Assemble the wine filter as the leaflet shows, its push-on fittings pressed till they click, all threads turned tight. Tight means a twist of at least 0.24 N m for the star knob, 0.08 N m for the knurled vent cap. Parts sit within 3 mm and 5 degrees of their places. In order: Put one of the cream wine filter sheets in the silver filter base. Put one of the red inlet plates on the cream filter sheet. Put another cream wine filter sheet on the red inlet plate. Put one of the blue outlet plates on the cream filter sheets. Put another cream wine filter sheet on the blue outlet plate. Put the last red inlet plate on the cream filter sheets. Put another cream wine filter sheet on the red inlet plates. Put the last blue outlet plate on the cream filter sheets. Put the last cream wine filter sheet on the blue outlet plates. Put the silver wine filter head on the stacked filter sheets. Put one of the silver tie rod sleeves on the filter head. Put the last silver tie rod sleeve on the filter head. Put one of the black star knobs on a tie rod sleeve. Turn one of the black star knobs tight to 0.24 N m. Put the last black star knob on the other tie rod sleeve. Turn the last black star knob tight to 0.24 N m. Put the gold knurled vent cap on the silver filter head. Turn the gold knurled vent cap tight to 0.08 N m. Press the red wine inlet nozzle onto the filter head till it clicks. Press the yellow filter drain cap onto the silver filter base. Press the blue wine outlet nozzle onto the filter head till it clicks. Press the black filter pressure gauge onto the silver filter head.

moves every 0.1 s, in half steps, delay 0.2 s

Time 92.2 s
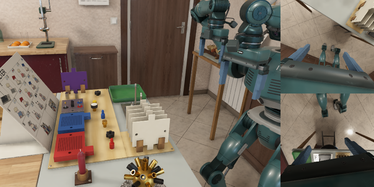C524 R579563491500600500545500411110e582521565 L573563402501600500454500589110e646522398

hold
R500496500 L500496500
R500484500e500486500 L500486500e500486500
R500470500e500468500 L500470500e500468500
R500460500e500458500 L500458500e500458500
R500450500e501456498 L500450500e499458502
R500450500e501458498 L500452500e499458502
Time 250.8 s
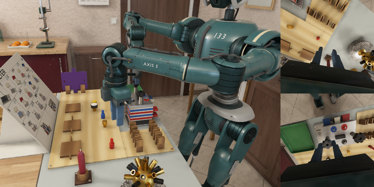C524 R498593491500600502515502401031e491534565 L483594407501600500547499412031e555545389

R499502497500610500500e502488501
R499502497500602500500
R499502497500562500500
R499502497500522500500
hold
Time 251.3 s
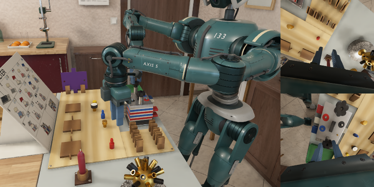C524 R498593491501600501423502436031e492531565 L483594407501600500547499412031e555545389

hold
R498502499500498500512
hold
R500502500500500500500
hold
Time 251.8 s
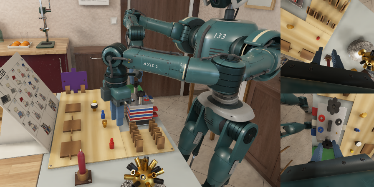C524 R498593491501600501418502443040e492531565 L483594407501600500547499412031e555545389

R500500500500492500500
R500500500500450500500
R500500500498408499500
R500502500498390499500e499506502
R500504500500386500500
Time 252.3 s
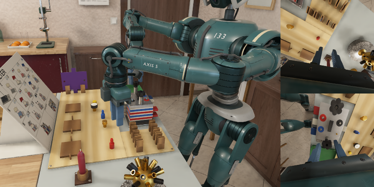C524 R498593491501600501428502431043e492531565 L483594407501600500547499412031e555545389

R500502500500386500500
R500502500500386500500
R500502500498386499500e499508502
R500502500498386499500
R500502500499388502500
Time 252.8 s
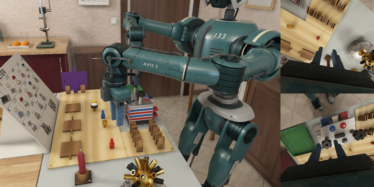C524 R498594491501600501537501407043e491535565 L483594407501600500547499412031e555545389

R500502500500386500500e499502502
R500502500500386500500
R498502499500386500500
R499502502500386500500
R500502500498386499500e500504500
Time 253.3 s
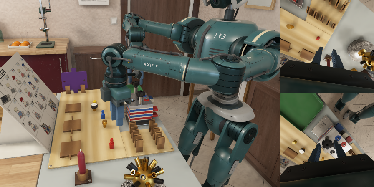C524 R498594491501600501599499489043e491537565 L483594407501600500547499412031e555545389

R500502500500386500500
R500502500499386502500
R500502500500386500500
R500502500500386500500e499504502
R500502500500386500500
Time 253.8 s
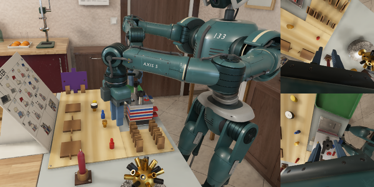C524 R498595491501600501564499577043e491539565 L483594407501600500547499412031e555545389

R500502500500388500500
R500502500498386499500e500506500
R498502499498386499500
R499502502500386500500e500504500
R500502500500394500460
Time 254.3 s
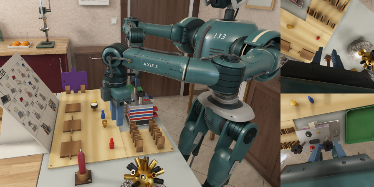C524 R498595491501600501461499592043e491540565 L483594407501600500547499412031e555545389

R500502500500436500460
R500502500500478500460
hold
hold
hold
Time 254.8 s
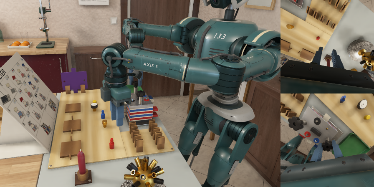C524 R498596491501600501410500543031e490542565 L483594407501600500547499412031e555545389

R499500502499508502500
R499500502499548502500e501492503
R499500502500592500500
R499500502500610500500
R500500500500614500500e501494498
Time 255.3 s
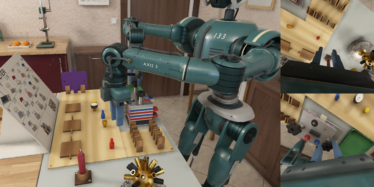C524 R498596491501600501424500564031e491541565 L483594407501600500547499412031e555545389

R500500500500614500500
R500500500500614500500
R501500498500614500500e501492498
R501500498500614500500
R501500498500614500500
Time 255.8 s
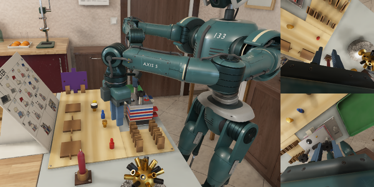C524 R498596491501600500522499598031e491540566 L483594407501600500547499412031e555545389

R501500498500614500500e501492498
R500500496500614500500
R500500496501614498500
R500500496501614498500
R498500495500614500500e500490494
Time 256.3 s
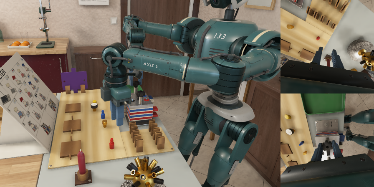C524 R498596492500600501597500526031e491538566 L483594407501600500547499412031e555545389

R498500495500614500500
R498500495500614500500
R496500494500614500500e500490500
R495500496500614500500
R495500496500616500500
